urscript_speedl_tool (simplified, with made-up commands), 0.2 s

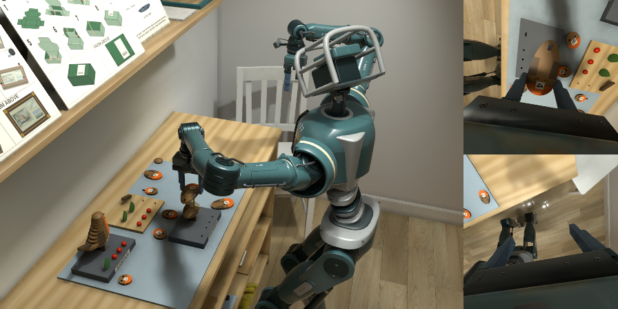R 253 792 1812, 0 100 0, 45 0 89, 110. L -112 967 1342, 0 100 0, -95 0 30, 53. Base. Camera 1979, 1 53 85, 100 -2 0

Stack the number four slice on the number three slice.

right: speedl(in_tool([0.000, 0.000, 0.000, 0.00, 0.00, 0.00]), a=5)
right: rq_move(0)
left: speedl(in_tool([0.000, 0.000, 0.142, 0.00, 0.00, 0.00]), a=5)
left: rq_move(155)
set_base([0.000, 0.000, 0.00])
